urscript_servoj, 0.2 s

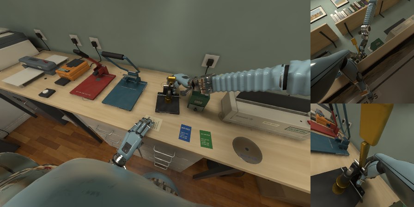R joints 95 41 -109 92 20 -16 98, 594 75 928, -1 15 -99, 75 65 9, 36, tips 17 63 127, 25 120 127, 7 111 128, -11 107 122, -28 109 106. L joints -43 -2 -1 116 126 -34 -128, 316 143 827, 66 -18 -73, -71 19 -68, 108, tips 16 -23 126, 25 -155 127, 6 -155 128, -11 -156 122, -28 -156 103. Torso joints 409. Head 19 51. Camera 113 24 1362, 60 20 -77, 32 -95 0
servoj([1.6569, 0.7143, -1.8984, 1.6094, 0.3411, -0.2818, 1.7040]) # right
rq_move(170) # right
set_thumb([0.017, 0.063, 0.127]) # right
set_index([0.025, 0.120, 0.127]) # right
set_middle([0.007, 0.111, 0.128]) # right
set_ring([-0.011, 0.107, 0.122]) # right
set_little([-0.028, 0.109, 0.106]) # right
servoj([-0.7475, -0.0315, -0.0208, 2.0162, 2.2067, -0.5969, -2.2326]) # left
rq_move(0) # left
set_thumb([0.016, -0.023, 0.126]) # left
set_index([0.025, -0.155, 0.127]) # left
set_middle([0.006, -0.155, 0.128]) # left
set_ring([-0.011, -0.156, 0.122]) # left
set_little([-0.028, -0.156, 0.103]) # left
set_torso([0.409])
set_head([0.3265, 0.8834])

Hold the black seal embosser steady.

servoj([1.6733, 0.7082, -1.9176, 1.6002, 0.3593, -0.2625, 1.7021]) # right
rq_move(205) # right
set_thumb([0.017, 0.072, 0.126]) # right
set_index([0.025, 0.111, 0.126]) # right
set_middle([0.007, 0.104, 0.126]) # right
set_little([-0.027, 0.109, 0.106]) # right
servoj([-0.7526, -0.0263, -0.0232, 2.0174, 2.2003, -0.5873, -2.2260]) # left
set_index([0.024, -0.152, 0.128]) # left
set_middle([0.007, -0.152, 0.129]) # left
